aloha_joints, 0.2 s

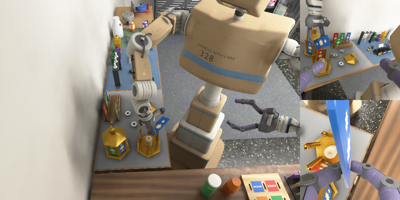R joints 94 8 -113 59 -69 27 89, 460 -139 242, -15 17 -97, 59 81 5, 0, tips 0 -9 146, 0 5 144. L joints 30 56 -14 123 -64 33 169, 318 149 444, -3 -95 -30, -95 -7 31, 82, tips 0 53 146, 0 -46 147. Torso joints 674. Base. Camera 886 114 1074, -54 -35 -77, -53 85 0
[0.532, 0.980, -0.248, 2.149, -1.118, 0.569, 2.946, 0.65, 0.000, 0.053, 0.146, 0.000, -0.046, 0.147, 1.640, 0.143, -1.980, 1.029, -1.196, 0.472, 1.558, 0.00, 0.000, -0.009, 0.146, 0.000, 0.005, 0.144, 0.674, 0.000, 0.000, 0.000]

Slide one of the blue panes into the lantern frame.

[0.555, 0.913, -0.286, 2.141, -1.095, 0.483, 2.924, 0.51, 0.000, 0.045, 0.146, 0.000, -0.034, 0.147, 1.680, 0.196, -1.859, 1.115, -1.286, 0.423, 1.706, 0.00, 0.000, 0.011, 0.134, 0.000, -0.020, 0.129, 0.674, 0.000, 0.000, 0.000]
